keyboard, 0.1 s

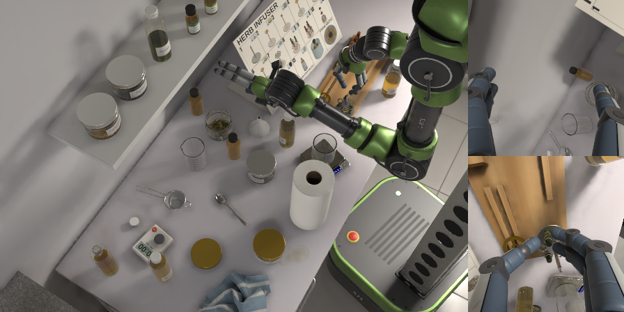R 300 1499 1094, 3 99 -10, 82 -8 -57, 15, tips 0 -16 145, 12 15 146, -12 16 147. L -53 1283 969, -73 36 59, 50 86 10, 126, tips 0 75 145, 12 -74 147, -12 -74 147. Base. Camera 1588, -4 87 49, 100 5 0

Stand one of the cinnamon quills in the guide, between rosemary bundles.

R> d2 r1 w15 e4
